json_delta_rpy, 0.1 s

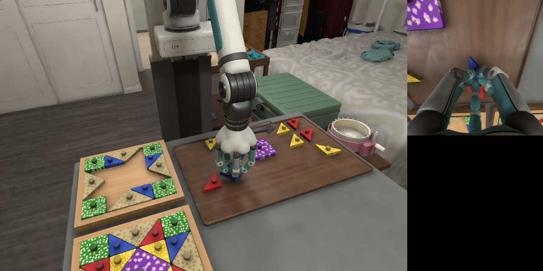R 633 24 47, 0 0 -100, 61 -79 0, 10, tips 0 -12 148, 13 -4 147, 8 11 148, -8 11 147, -12 -3 147. Base. Camera 1124 -172 537, -80 18 -58, 25 97 -4

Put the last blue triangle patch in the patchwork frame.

{"arm": {"position": {"x": -0.5, "y": -3.8, "z": 12.5}, "rotation": {"roll": 0.0, "pitch": -0.1, "yaw": 1.0}, "grip": 0.00}}
